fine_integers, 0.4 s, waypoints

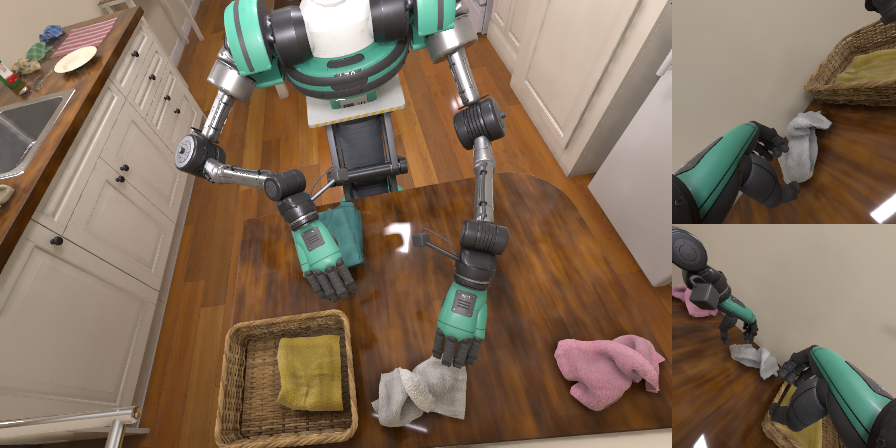R 580 -72 955, 28 18 -94, 91 27 32, 39, tips 15 20 124, 21 74 126, 4 74 126, -13 74 122, -27 77 110. L 697 101 867, 21 -11 -97, -86 46 -24, 45, tips 14 -17 124, 21 -77 126, 4 -77 125, -13 -78 122, -28 -79 109. Base. Camera 853 16 1556, -56 -13 -82, 7 98 -20
57960,-7171,95518,17699,24030,4708,3865,1457,2014,12409,2117,7395,12558,390,7364,12564,-1257,7413,12192,-2747,7663,10957,69665,10089,86737,-15421,25712,-3154,4499,1450,-1686,12434,2089,-7666,12562,411,-7704,12537,-1295,-7753,12173,-2751,-7928,10939,0,0,0

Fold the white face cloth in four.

58249,-7366,95673,17779,23943,4571,3876,1481,2071,12413,2113,7358,12555,393,7370,12560,-1254,7419,12189,-2741,7682,10955,70528,9290,86867,-15026,26066,-3100,4696,1457,-1564,12434,2088,-7750,12562,413,-7820,12535,-1293,-7876,12175,-2755,-8028,10933,1,-2,0
